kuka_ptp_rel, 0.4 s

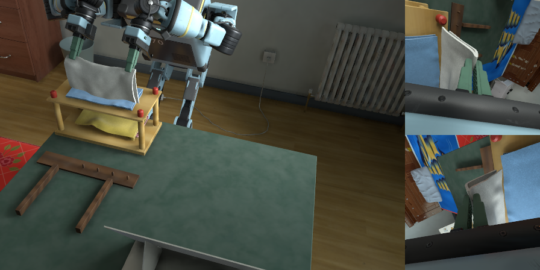R joints 141 19 -71 79 64 -97 -35, 673 -106 331, 64 -4 -77, -77 1 -64, 5. L joints 142 20 -73 79 67 -92 -35, 676 93 332, 64 -3 -76, 76 -1 64, 5. Torso joints 263. Base. Camera 1652 577 981, -74 -17 -65, -28 96 7

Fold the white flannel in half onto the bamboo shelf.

R: PTP_REL {A1 0.02, A2 -0.08, A3 -0.02, A4 -0.06, A5 -0.01, A6 -0.01, A7 0.01}
R: GRIP(0.0)
L: PTP_REL {A1 -0.02, A2 0.08, A3 0.02, A4 0.05, A5 0.01, A6 0.02, A7 -0.01}
L: GRIP(0.0)
SET_base({forward -1.7, left -31.4, turn_left 0.74})
